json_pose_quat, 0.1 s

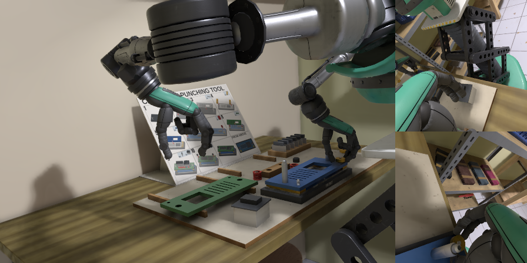R 274 -205 865, 0 0 -100, -73 -68 0, 26, tips 13 26 124, 24 67 125, 7 67 125, -10 40 62, -21 38 56. L 341 329 1002, -1 0 -100, 64 77 -1, 53, tips 15 -13 124, 24 -81 125, 6 -81 125, -10 -40 66, -21 -39 60. Base. Camera -220 815 1178, 72 -67 -18, -69 -72 -9
{"right": {"position": [0.274, -0.205, 0.865], "rotation": [0.001, -0.917, 0.399, 0.000], "gripper": 0.026, "thumb": [0.013, 0.026, 0.124], "index": [0.024, 0.067, 0.125], "middle": [0.007, 0.067, 0.125], "ring": [-0.010, 0.040, 0.062], "little": [-0.021, 0.038, 0.056]}, "left": {"position": [0.341, 0.329, 1.002], "rotation": [0.002, -0.342, -0.940, 0.002], "gripper": 0.053, "thumb": [0.015, -0.013, 0.124], "index": [0.024, -0.081, 0.125], "middle": [0.006, -0.081, 0.125], "ring": [-0.010, -0.040, 0.066], "little": [-0.021, -0.039, 0.060]}, "base": [0.000, 0.000, 0.000]}

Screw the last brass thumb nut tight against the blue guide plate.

{"right": {"position": [0.274, -0.205, 0.866], "gripper": 0.025, "thumb": [0.015, 0.027, 0.125], "index": [0.024, 0.066, 0.126], "ring": [-0.010, 0.040, 0.065], "little": [-0.021, 0.039, 0.058]}, "left": {"thumb": [0.015, -0.014, 0.124], "ring": [-0.010, -0.040, 0.065], "little": [-0.021, -0.039, 0.059]}}
